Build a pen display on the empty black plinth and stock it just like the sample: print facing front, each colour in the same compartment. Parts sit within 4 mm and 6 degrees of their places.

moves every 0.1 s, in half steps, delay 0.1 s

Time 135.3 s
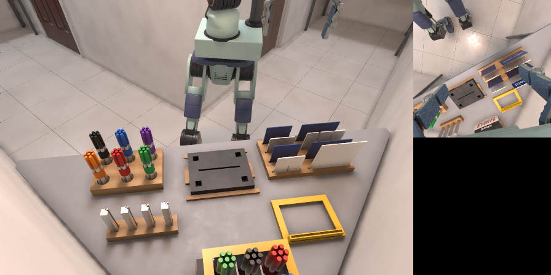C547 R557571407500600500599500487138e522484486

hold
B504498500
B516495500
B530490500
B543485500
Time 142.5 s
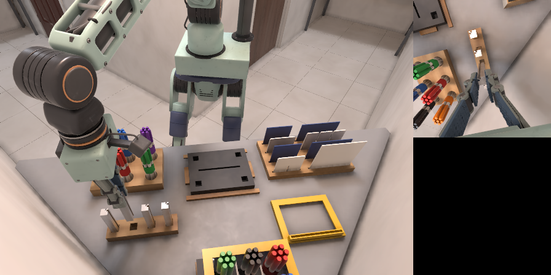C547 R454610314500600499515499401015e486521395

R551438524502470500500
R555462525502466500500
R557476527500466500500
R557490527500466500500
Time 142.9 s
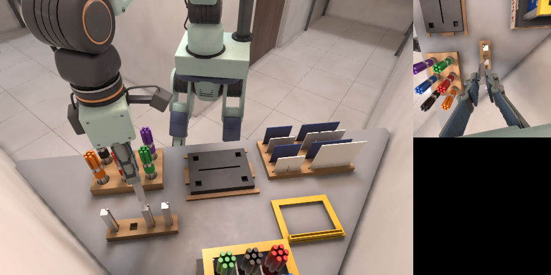C547 R465596319500600499536499407015e491511402

R561500528502464500500
R557508527502464500500
R559514527502464500500
R557518529500464500500
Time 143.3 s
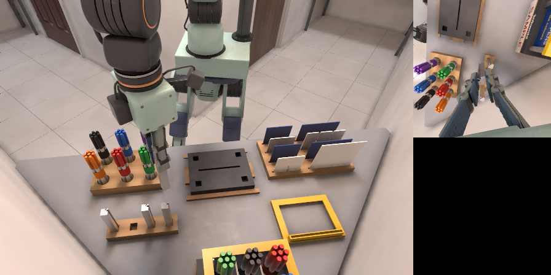C547 R478595325500600499559500419015e496504409

R559520529500464500500
R559524529502464500500
R559526527502464498500
R557526527500466498500
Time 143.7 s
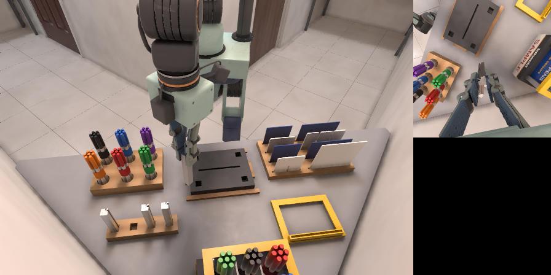C547 R490600331499600500579500439015e499501414

R557526527500466500500
R559528529500464500500
R559528527500464500500
R557526529500464500500
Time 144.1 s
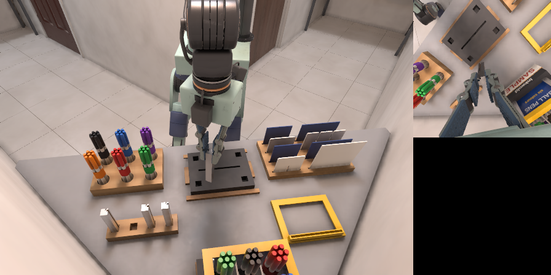C547 R503606337500600499592500462015e502499417

R557526529502464500500
R559528529502464500500
R559528527500466500500
R557532527500466498500
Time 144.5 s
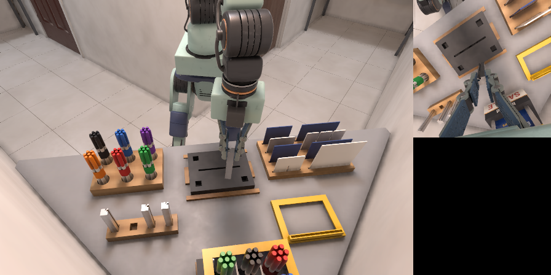C547 R516612343500600500599500488015e505498418

R551534524500468498500
R537532518502478500500
R518524509500490500500
R505516503
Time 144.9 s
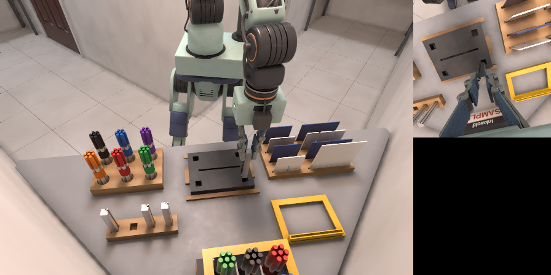C547 R527619348500600500600500510015e508499417

R500508500
R500504500
hold
hold
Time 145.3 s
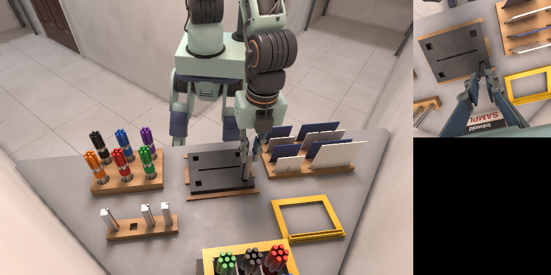C547 R527622348500600499599500511015e508499416

hold
R500504498
R500510498
R500512500
R500512502
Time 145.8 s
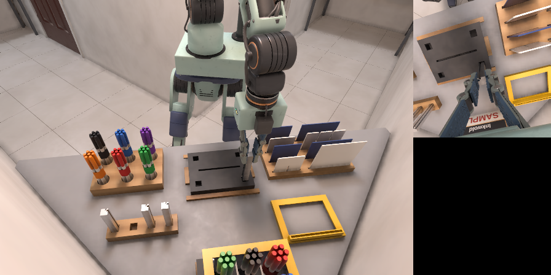C547 R527623348500600499599500511015e509500416

R500516500
R500524500
R500522500
R500514500
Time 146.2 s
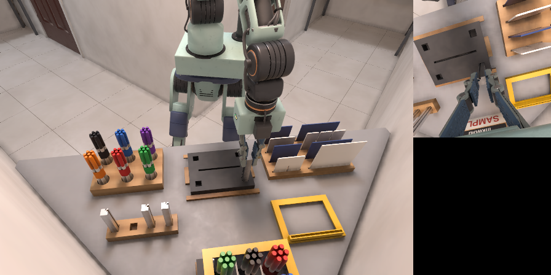C547 R527627348500600500599500511015e509501414

R500508500
hold
hold
R500502500500500500513
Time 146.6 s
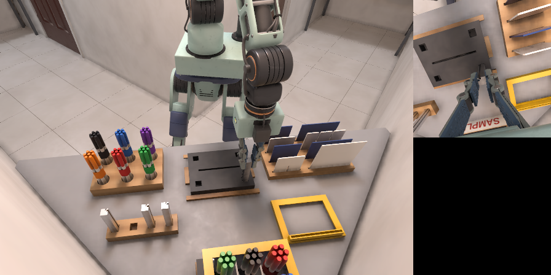C547 R527629348500600500599500511015e509502413

hold
hold
hold
R500494500
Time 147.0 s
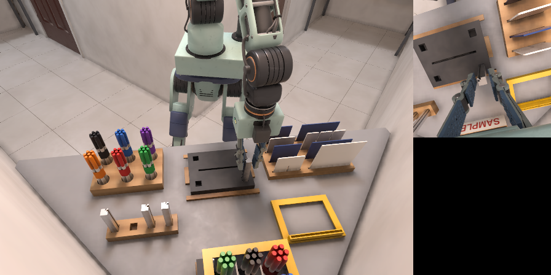C547 R527629348500600500599500511028e509502413

R500484500
R500468500
R500454500
R493452495
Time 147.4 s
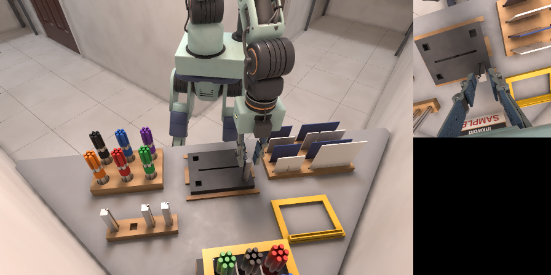C547 R527625348500600499599500511028e509500415

R484458488
R466470477
R444484465
R428494455
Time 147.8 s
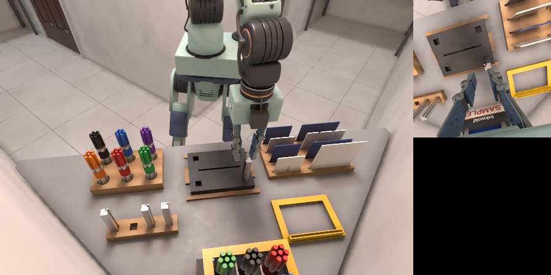C547 R522616345500600499599500511028e506498418

R419498451
R416502447
R414502445
R414502445
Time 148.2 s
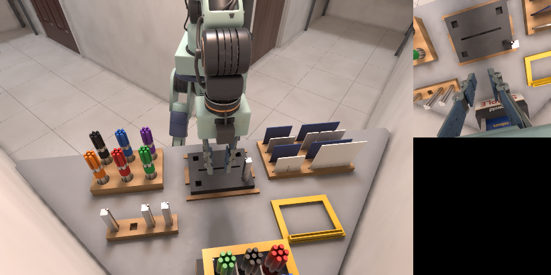C547 R504615334500600500599500511028e500502412

R414502447
R417504449
R419504449
R430508457
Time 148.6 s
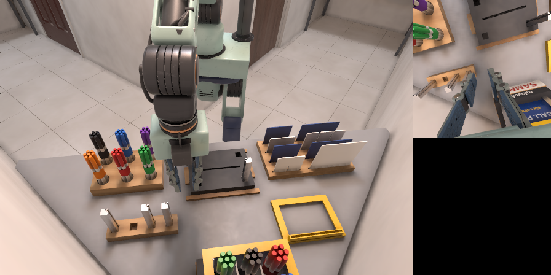C547 R486616323500600500599500511028e492509404

R446514466
R468518479
R484518488
R495514497
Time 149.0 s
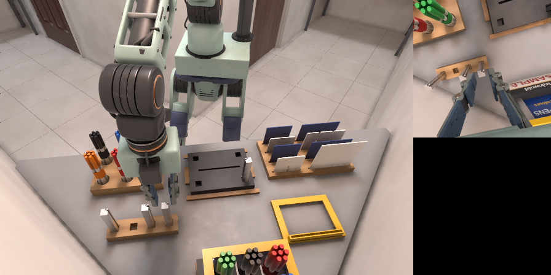C547 R476619316500600500599500511028e487517398

R500506500
hold
hold
hold
R500510500
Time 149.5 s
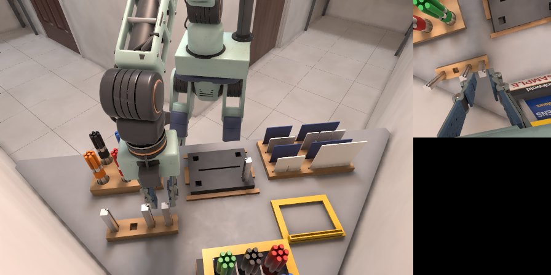C547 R475620316500600500599500511028e487518397

R502520500
R502534500
R500538500
R500532500
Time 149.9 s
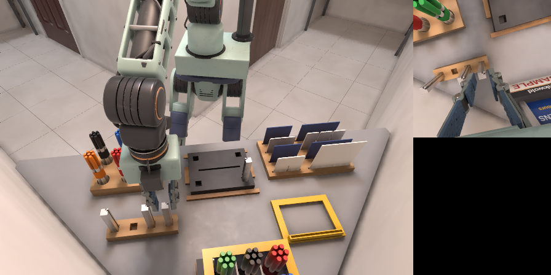C547 R476624316500600500599500511028e487519396

R500518500
R500508500
R500502500
hold
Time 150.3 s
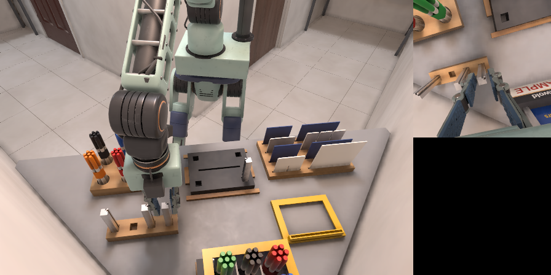C547 R476629316500600500599500511028e486521395

R500498500500500500472
hold
R500500500
hold
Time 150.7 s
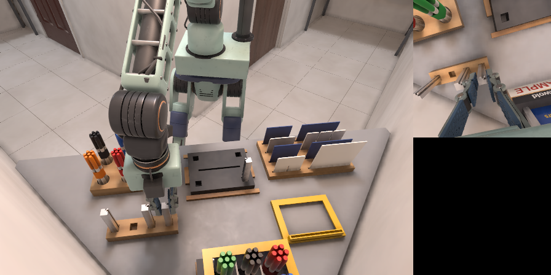C547 R476629316500600500599500511016e486521395

hold
hold
R500498500
R500490500
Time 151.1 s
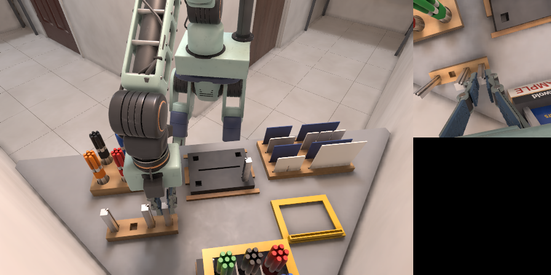C547 R476629316500600500599500511015e486521395

R500478500
R500466500
R503460504
R511468518
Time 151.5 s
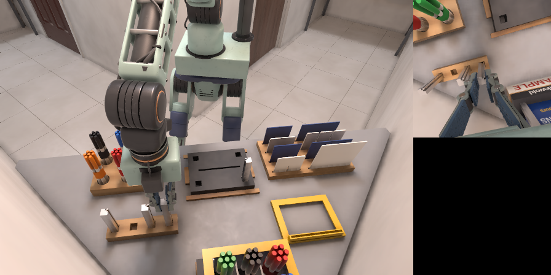C547 R476624316500600499599500511015e487519396

R524476537
R538484557
R549488575
R552492585
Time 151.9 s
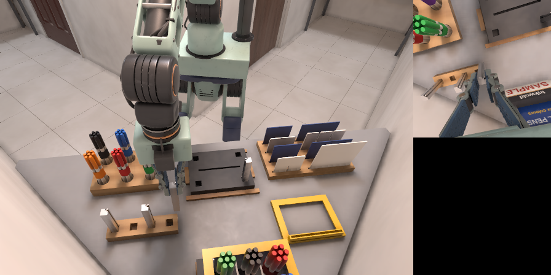C547 R482619326500600499599500511015e489511403

R552494583
R544504570
R533510553
R517514528
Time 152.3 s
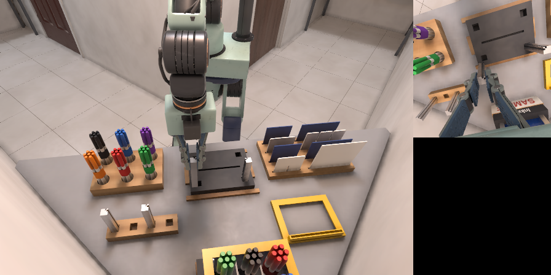C547 R492619342500600499599500511015e494500415

R506516509
R500512502
R500506500
hold
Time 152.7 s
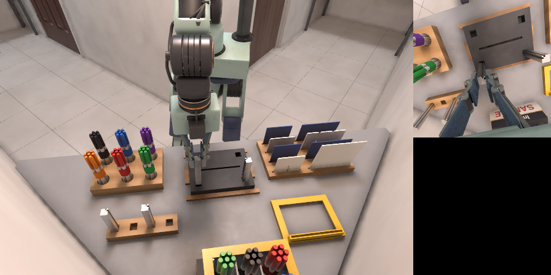C547 R494622344500600500599500511015e495500415

R500500500
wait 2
R500506500
R500510500
R500512500
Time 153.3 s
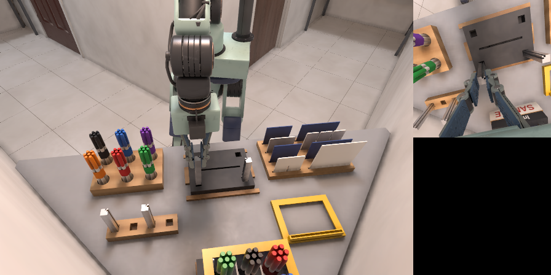C547 R494622344500600500599500511015e495500415

R500512500
R500516500
R500522500
R500522500
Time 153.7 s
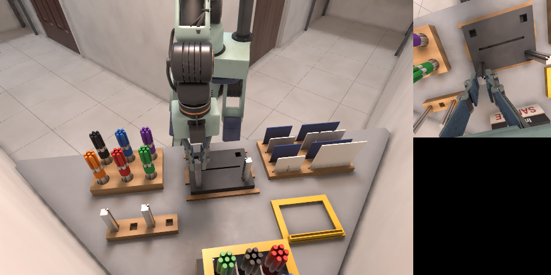C547 R494625344500600500599500511015e495501413

R500516500
R500508500
hold
hold
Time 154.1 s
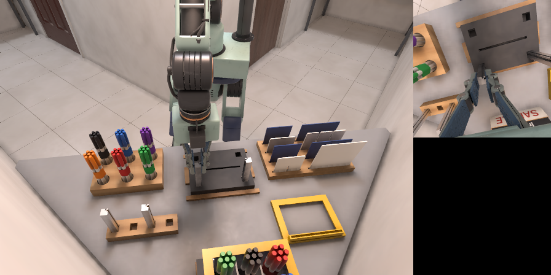C547 R494629344500600500599500511015e495502412

R500502500500500500513
hold
hold
hold
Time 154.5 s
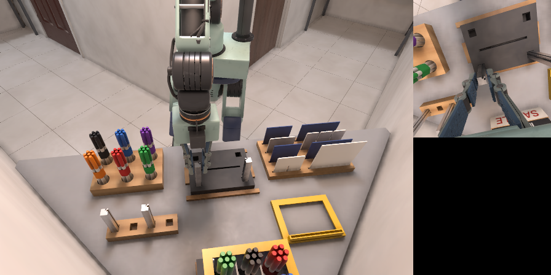C547 R494629344500600500599500511027e495502412

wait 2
R500494500
R500484500
R500468500
R500454500
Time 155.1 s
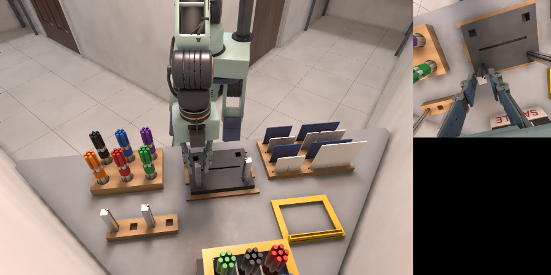C547 R494627344500600500599500511028e495502412

R495450493
R483458485
R466472467
R449486450
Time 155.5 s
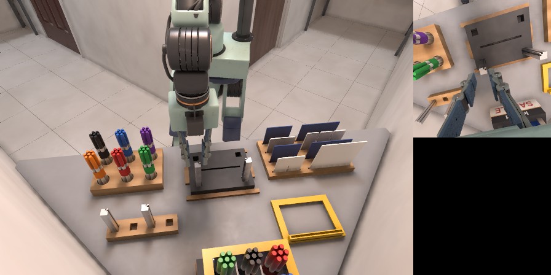C547 R492617343500600499599500511028e495499416

R437496435
R432502430
R429504429
R432506430
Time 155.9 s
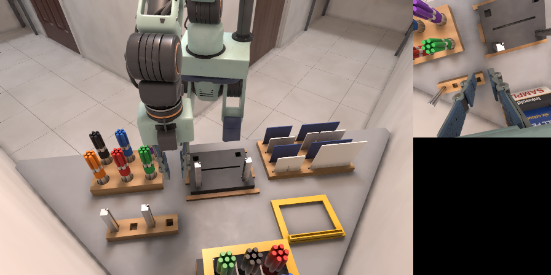C547 R479615330500600500599500511028e489506408

R439508439
R453514451
R468518469
R485520484
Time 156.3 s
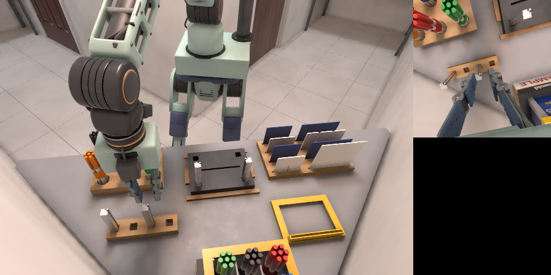C547 R467617318500600501599500511028e483518398

R497514496
R500506500
hold
R500500500
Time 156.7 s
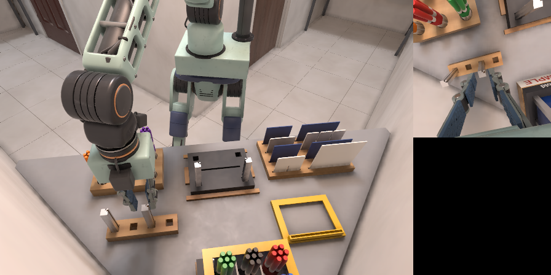C547 R464620315500600500599500511028e482521396

hold
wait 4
R500508502
R500520500
R500534500
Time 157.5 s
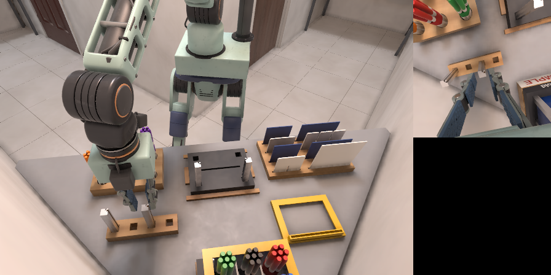C547 R464621315500600500599500511028e482521396

R500538500
R500532500
R500516498
R500508500
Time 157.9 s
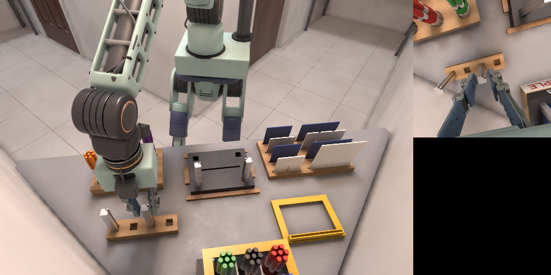C547 R464628315500600500599500511028e481523394

hold
hold
R500500500500500500472
hold
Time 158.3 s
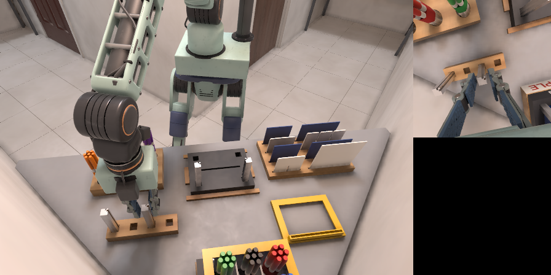C547 R464629315500600500599500511028e481524394

hold
hold
hold
hold
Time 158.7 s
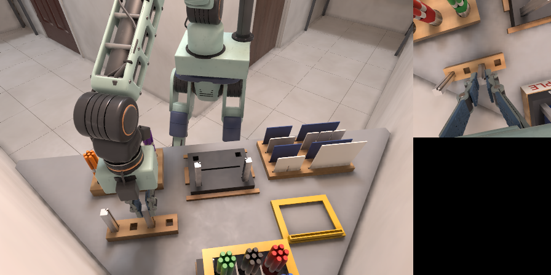C547 R464629315500600500599500511015e481524394

R500498500
R500488500
R500476500
R502466502
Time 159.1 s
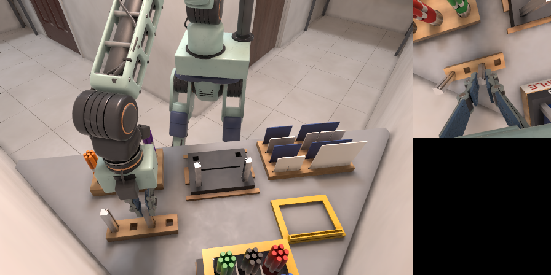C547 R464627315500600500599500511015e481523394

R503460504500504500500
R509466517500514500500
R515478532500526500500
R521488541500534500500
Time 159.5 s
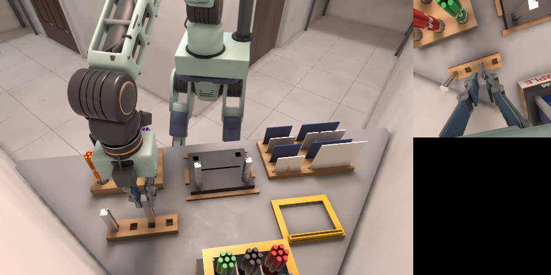C547 R466620318500600499600500504015e483519397

R521492543502536500500
R521496543502538500500
R522498545502538500500
R521498543500536500500
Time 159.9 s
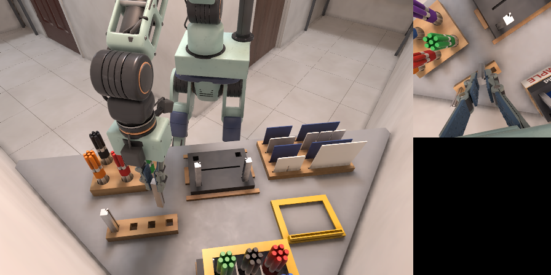C547 R471619327500600499597500476015e487511403

R523496543500536500500
R522496545502538500500
R524498545502538500500
R521500543500538500500
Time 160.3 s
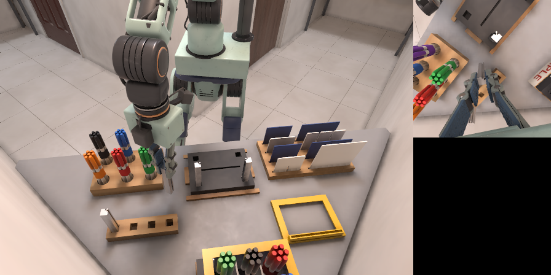C547 R475618337500600499586500449015e492504410

R521498543500538500500
R522496545502536500500
R523498543502536500500
R524500545502538500500
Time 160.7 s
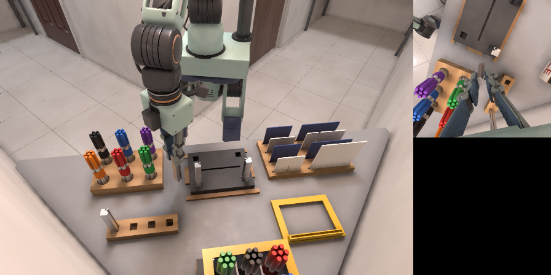C547 R480618345500600499571499430015e496499416

R521498543500538500500
R522496545500538500500
R523498543502536500500
R522500545502538500500
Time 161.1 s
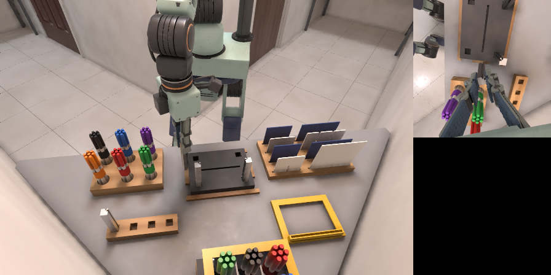C547 R485618356500600499545499411015e500494423

R521502543502538500500
R521504543500536500500
R521510539500532500500
R512514526500522500500
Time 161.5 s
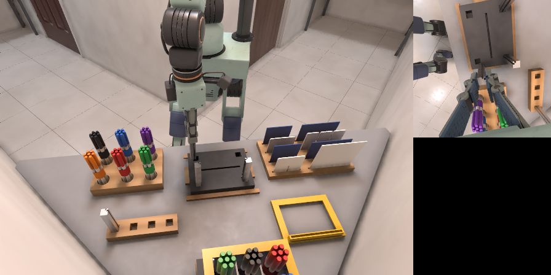C547 R490619365500600499519499402015e502491430

R506516511502508500500
R500512502502502500500
R500506500
R500502500
